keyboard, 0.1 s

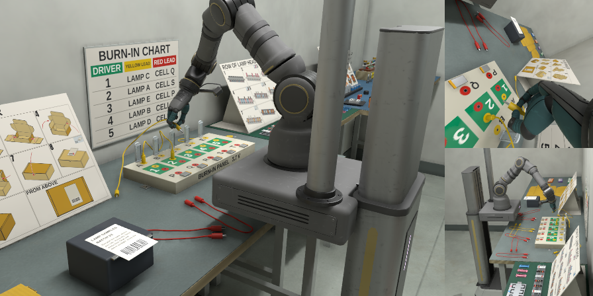R -134 360 1246, -18 97 15, -55 2 -83, 1, tips 15 29 90, 16 47 91, 5 38 53. Base. Camera 499, 1 32 95, 100 -2 0

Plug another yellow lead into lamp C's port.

> d1 f2 w14 i2 j4 x1
